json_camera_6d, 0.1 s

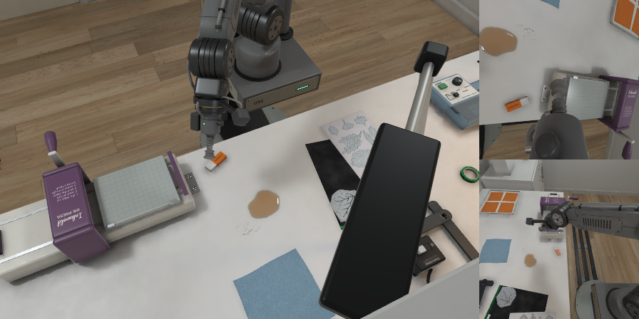R -62 -4 748, -6 94 34, -58 25 -78, 40. Base. Camera 1535, -1 -56 -83
{"arm": {"position": [-0.062, -0.004, 0.748], "rotation": [0.815, 0.242, -0.527, -0.577, 0.251, -0.777], "gripper": 0.040}, "base": [0.000, 0.000, 0.000]}

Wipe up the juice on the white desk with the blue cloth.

{"arm": {"position": [-0.032, 0.035, 0.735], "rotation": [0.834, 0.191, -0.518, -0.550, 0.216, -0.807], "gripper": 0.040}, "base": [0.000, 0.000, 0.000]}
